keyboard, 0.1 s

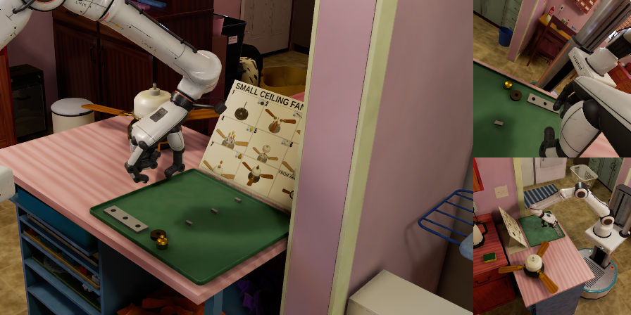R -159 674 1289, 0 100 0, -83 0 -56, 26, tips 23 34 154, 23 99 156, 8 62 105, -14 57 94, -30 56 84. Base. Camera 765, 2 42 91, 100 -6 0

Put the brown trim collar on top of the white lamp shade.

> d3 f6 s15 e3 x1
